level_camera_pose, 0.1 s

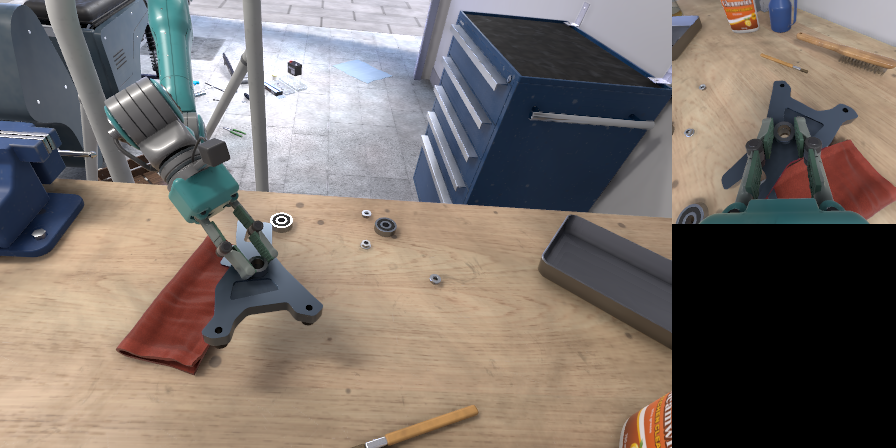R -73 379 329, 65 55 -52, -63 0 -78, 27. Camera 1491, 6 68 73, 100 -9 0
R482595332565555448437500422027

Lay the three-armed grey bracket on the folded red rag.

R471595332559555440429500430000
